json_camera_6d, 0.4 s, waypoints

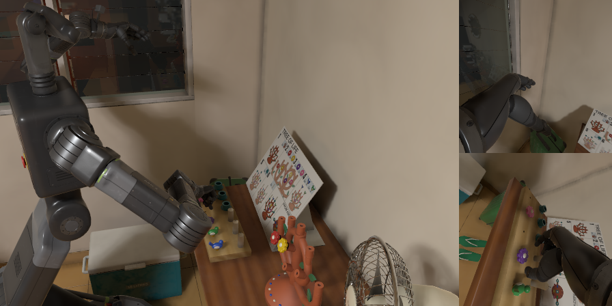R -75 212 1457, 44 82 37, 15 -48 86, 35, tips 15 13 124, 15 81 125, 6 44 74, -10 40 66, -21 39 60. L -334 -411 1532, 75 58 32, -28 72 -64, 96, tips 15 12 123, 21 -106 124, 4 -106 125, -13 -107 122, -28 -104 102. Base. Camera 971, 1 -87 -49
{"right": {"position": [-0.075, 0.212, 1.457], "rotation": [-0.885, 0.323, 0.335, 0.153, -0.479, 0.865], "gripper": 0.035, "thumb": [0.015, 0.013, 0.124], "index": [0.015, 0.081, 0.125], "middle": [0.006, 0.044, 0.074], "ring": [-0.010, 0.040, 0.066], "little": [-0.021, 0.039, 0.060]}, "left": {"position": [-0.334, -0.411, 1.532], "rotation": [0.601, -0.388, -0.698, -0.280, 0.716, -0.639], "gripper": 0.096, "thumb": [0.015, 0.012, 0.123], "index": [0.021, -0.106, 0.124], "middle": [0.004, -0.106, 0.125], "ring": [-0.013, -0.107, 0.122], "little": [-0.028, -0.104, 0.102]}, "base": [0.000, 0.000, 0.000]}

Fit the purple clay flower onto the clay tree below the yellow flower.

{"right": {"position": [-0.076, 0.238, 1.470], "rotation": [-0.885, 0.322, 0.335, 0.153, -0.479, 0.865], "gripper": 0.025, "thumb": [0.015, 0.020, 0.124], "index": [0.015, 0.074, 0.125], "middle": [0.006, 0.044, 0.073], "ring": [-0.010, 0.040, 0.065], "little": [-0.021, 0.039, 0.060]}, "left": {"position": [-0.333, -0.411, 1.532], "rotation": [0.602, -0.388, -0.698, -0.279, 0.716, -0.640], "gripper": 0.096, "thumb": [0.015, 0.012, 0.123], "index": [0.021, -0.106, 0.124], "middle": [0.004, -0.106, 0.125], "ring": [-0.013, -0.107, 0.122], "little": [-0.028, -0.104, 0.102]}, "base": [0.000, -0.001, -0.001]}
